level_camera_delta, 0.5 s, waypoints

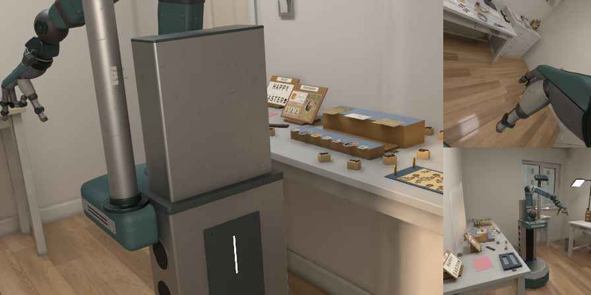R -499 261 1282, 0 100 -1, -93 0 37, 72, tips 15 -12 123, 16 105 124, 6 44 74. Base. Camera 1283, -2 28 96, 100 8 0

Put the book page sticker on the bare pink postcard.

R499500501500500500500t500500500i500500500m500500500 B457500500
